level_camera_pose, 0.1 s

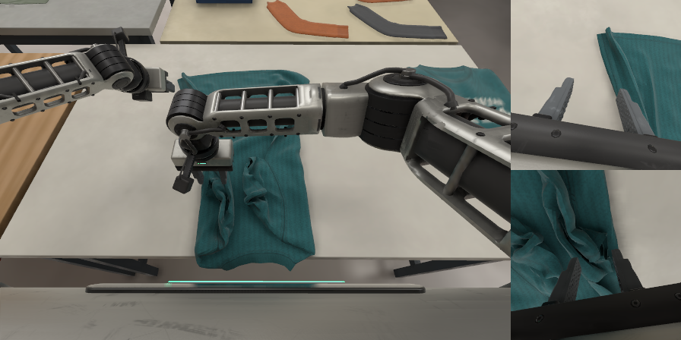R -100 472 250, 0 100 0, -100 0 0, 43. L -262 427 504, 1 76 65, 100 0 -1, 59. Base. Head 0 60. Camera 1337, 0 87 50, 100 0 0
R475618313500600500400500500043 L434607376501576565600500499059 B500500500 E500500

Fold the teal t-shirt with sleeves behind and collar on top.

R474623313
